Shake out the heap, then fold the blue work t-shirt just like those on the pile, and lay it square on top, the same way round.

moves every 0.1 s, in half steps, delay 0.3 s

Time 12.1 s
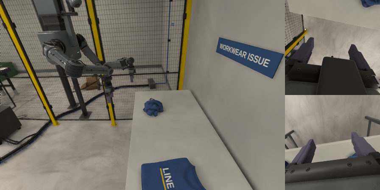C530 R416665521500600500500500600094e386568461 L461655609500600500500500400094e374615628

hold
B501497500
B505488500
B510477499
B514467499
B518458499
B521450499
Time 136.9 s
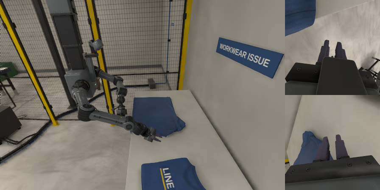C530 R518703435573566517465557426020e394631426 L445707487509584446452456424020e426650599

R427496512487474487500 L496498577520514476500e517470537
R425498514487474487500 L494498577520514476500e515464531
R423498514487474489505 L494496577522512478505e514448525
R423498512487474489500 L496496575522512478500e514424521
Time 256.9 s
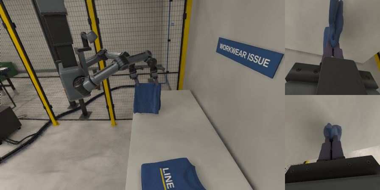C530 R526641544520598493494494400008e455572501 L482640547528596493506506600008e398575590

R501470512516520497500e496484476 L507472542516518499500
R501474512518522497500e500490474 L510474543516520497500
R501476514518522495500 L512476549518524495500
R501478518520524494500 L513478555520526494500
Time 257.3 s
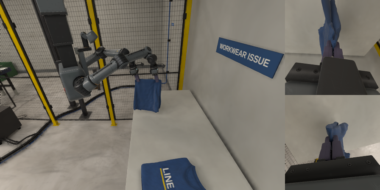C530 R527633547522598502482506402008e454569498 L483633555529596500518494598008e396570589

R502478520519526492500 L517478557519526492500
R500482520519526492500 L519480557519526490500
R498484522517526491500 L517484559517526491500
R500486522517526491500 L517486557515526491500
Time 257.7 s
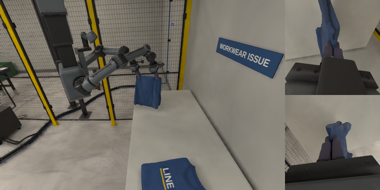C530 R527628550527596511465520409008e455567491 L485628567533594507536480591008e393566592

R500488524517526491500 L521488559515526491500
R498490526515526491500 L523490558515526489500
R498492530513526489500 L523492560513526489500
R499492532513526489500 L525492562513526489500
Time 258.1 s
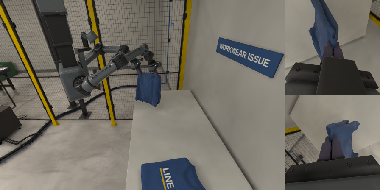C530 R527624555536592518449535421008e456568485 L489624580542590512551466579008e390563600

R497492532511524489500 L527494560511526487500
R498494528511524489500 L525494556509524487500
R498496528509522489500 L522494550509522489500
R498496526507518489500 L522494542509520489500
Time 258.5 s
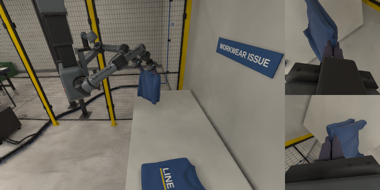C530 R526623562547586519438547437008e456568487 L494623593552585512562453563008e387562610

R500496522507516489500 L519496537507516489500
R499496516505514492500 L517496531505514492500
R499496516505512494500 L516496527504512494500
R501496514505512494500 L516498525504510494500
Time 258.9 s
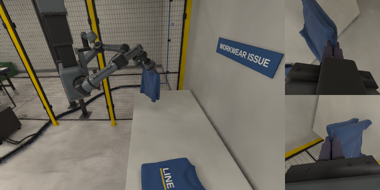C530 R526622568557581516434556450008e455568491 L499622604560580508567444549008e384563618

R501498512504510494500 L514498521504508494500
R501498510502506496500 L509498515504508494500
R502498506502504498500 L505498508
hold
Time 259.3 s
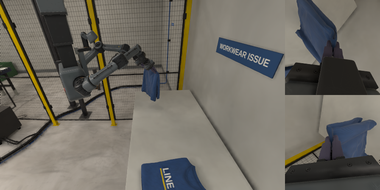C530 R525621571562577514433561459008e455568495 L503621610565576506568439541008e384564622

R500500500
hold
hold
hold
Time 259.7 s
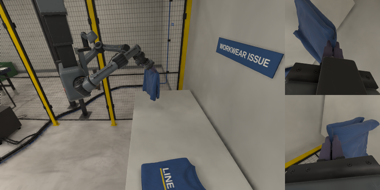C530 R526621572564576513433563461008e454568496 L504621611566575504568437539008e383564623

hold
hold
hold
hold
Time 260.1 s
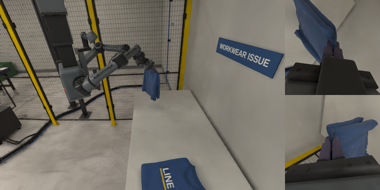C530 R526621572564576513433563461008e454568496 L504621611566575505568437539008e383564623

hold
hold
hold
hold
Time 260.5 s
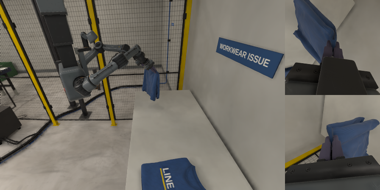C530 R526621572564576513433563461008e454568496 L504621611566575505568437539008e383564623

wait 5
B500500499
B500500492
B500500477
B500500461
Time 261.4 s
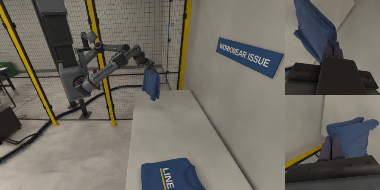C530 R526621572564576513433563461008e454568496 L504621611566575504568437539008e383564623

B500500448
B500500439
B500500434
B500500433
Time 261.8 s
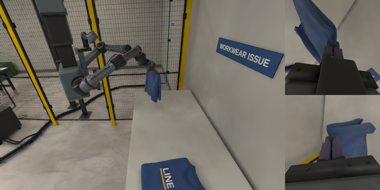C530 R529621552565576506429563469008e450568484 L512621593566575497572438531008e393564618

B500500437
B500500444
B500500455
B500500469
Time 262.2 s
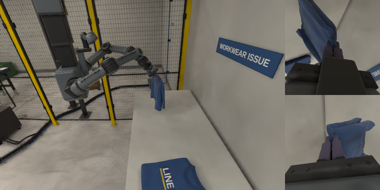C530 R530621513565576493424563484008e439568463 L521621557564575484576438516008e410564606

B500500486
B500497497
B499492501
B498486501
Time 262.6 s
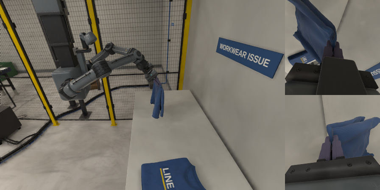C530 R528621494563576486423563491008e431568453 L523621539563575477578437508008e418564598

B498479500
B497472500
B496465500
B496460500
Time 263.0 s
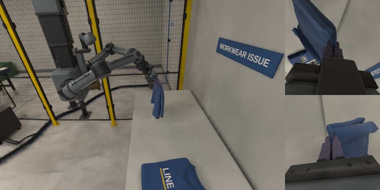C530 R527621489563576486423563491008e432568448 L523621534563575477578437508008e418564593

B495455500
B495450500
B494445500
B494441499
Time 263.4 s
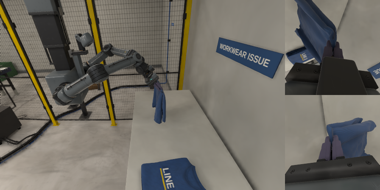C530 R528621472563576486423563491008e432568430 L523621516563575477578437508008e418564575

B493437499
B493435500
B493433500
B493431500
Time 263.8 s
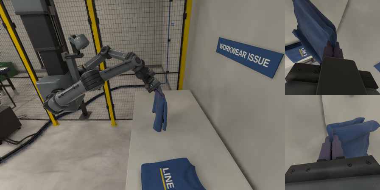C530 R527621445563576486423563492008e431568404 L523621490563575477578437508008e418564549

B493430500
B492430500
B492430500
L500500500 B493431500
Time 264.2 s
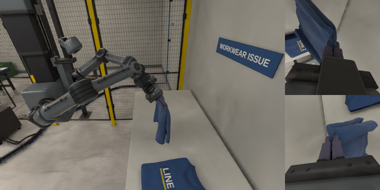C530 R527621414563576486423563491008e431568373 L523621459563575477578437508008e418564518

B493433500
B493436500
B494439500
B494443500
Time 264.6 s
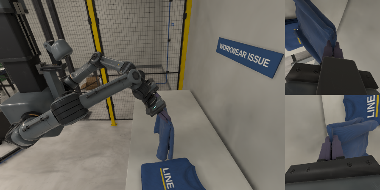C530 R527621383563576486423563491008e431568342 L523621427563575477578437508008e417564487

B494446500
B495451500
B495457500
B496462500
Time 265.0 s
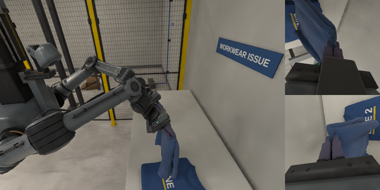C530 R527621357563576486423563491008e431568315 L523621401563575477578437508008e417564460

B497468500
B497474500
B498481500
B499487500
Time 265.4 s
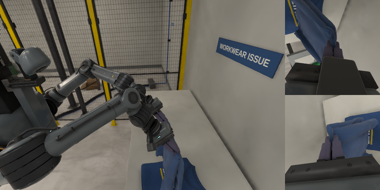C530 R527621339563576486423563491008e431568298 L523621384563575477578437508008e417564443

B499494500
hold
hold
hold
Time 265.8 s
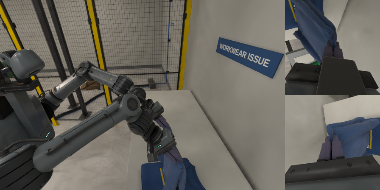C530 R527621333563576486423563491008e431568292 L523621377563575477578437508008e417564437

hold
hold
hold
hold
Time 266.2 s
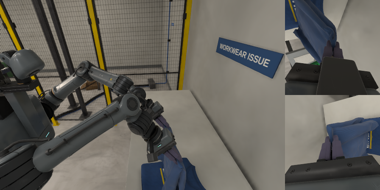C530 R527621333563576486423563491008e431568292 L523621378563575477578437508008e417564437

hold
hold
hold
hold
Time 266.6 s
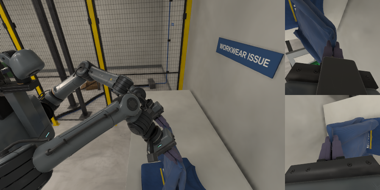C530 R527621333563576486423563491008e431568292 L523621378563575477578437508008e417564437

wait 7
R502500500 L502500500
R508500503500502496500 L508500503500502496500
R516502505501504492500 L517500507501502492500
R523502508501502492500 L523502508501502490500
R529502508501500490500 L529502508501502490500
R535502509501500488500 L535502511501500488500
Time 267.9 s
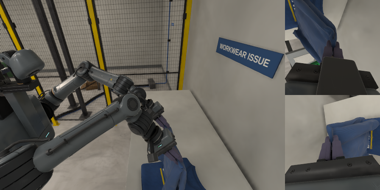C530 R528621333565575486424564492008e431569293 L524621378564573477576436508008e417565437

R541504511501500486500 L541504511501500486500
R549504514501500484500 L549504514501500484500
R555506516503500482500 L555506516503500482500
R557506515502500480500 L557508515502500480500
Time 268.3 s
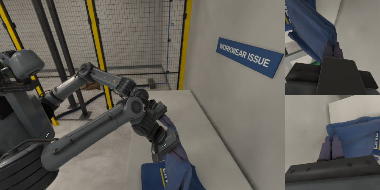C530 R535622335570570486429570493008e433572296 L531622380570568477571430507008e419568437

R557508515502500480500 L557508515500500480500
R555508516503500482500 L555508516501500482500
R551508514501500482500 L553506514503500482500e519544492
R549508510501500482500 L549508510503500482500e517546493
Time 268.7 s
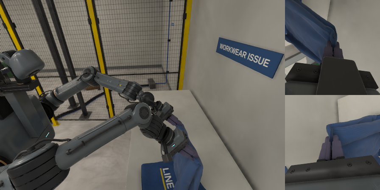C530 R547623339579559487439579494008e437578301 L543623384578558478561421506008e423575435

R545510510503500484500 L543510509501500484500
R543510509503500484500 L541510509501500484500
R541510509501500484500 L543510509501500484500
R539512509501500484500 L541512507501500484500e513554483
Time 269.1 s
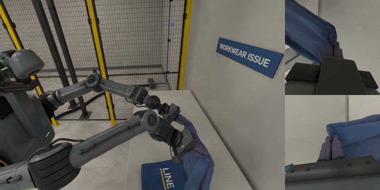C530 R559625342586549487450587495008e440584307 L554625387585548479550414504008e427585432

R535512507501500484500 L535512509501500484500
R529510506501500488500 L529512508501500488500
R524510504501500490500 L524510504501500490500
R520508502501500490500 L520508502501500490500
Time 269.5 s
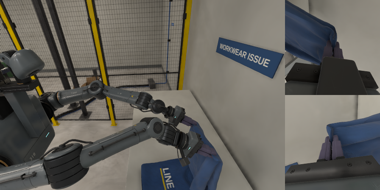C530 R568628344591539488461592496007e441592313 L563628389590538479540408504007e430596428

R514508503501500492500 L514508503501500492500
R510508503502500494500 L512508503500500494500
R510506503500500494500 L510506501500500494500
R508506501500500496500 L506506500
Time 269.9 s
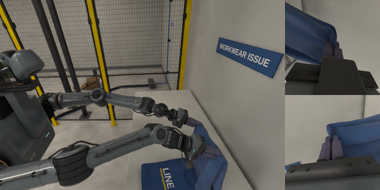C530 R573630345594532488467594497007e442597316 L568630390593532479533406503007e431603423

R504506502 L504504500502500496500
R502502498500500498500
R502500500
L502500502
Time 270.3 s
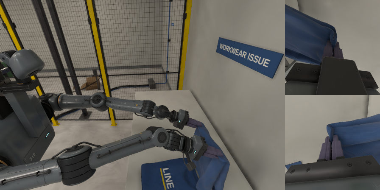C530 R574632346595529488470595497007e442600318 L570632390594529479530405503007e431608420

hold
hold
hold
L500498500
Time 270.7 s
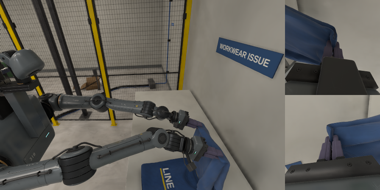C530 R575632346595529488471596497007e442600318 L570632390594528479529404502007e431608419

hold
hold
hold
hold
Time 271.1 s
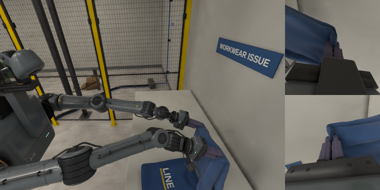C530 R575632346595529488471596497007e442600318 L570632390594528479529404502007e431608420

hold
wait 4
R500508498 L500508500
R498516498 L498516500
R496522500 L496522500500500500500
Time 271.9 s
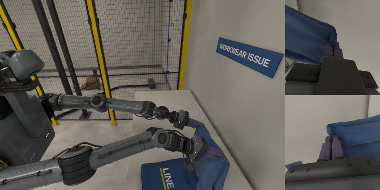C530 R575632346595529488471596497007e442600318 L570632390594528479529404502007e431608420

R494522500 L494520498
R492522499 L494522498500500502500
R492522499500500502500 L492522499
R490524499 L490524499
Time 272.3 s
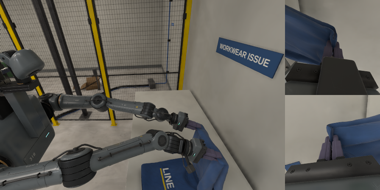C530 R574636345595529488471596497007e443601317 L569636390594528479529404502007e431608423

R490524499500500502500 L490524499498500502500
R488526499 L486526499e500500528
R484526499500500502500 L482528497500500502500e501498532
R478528498500500504500 L478528500500500504500e500492530
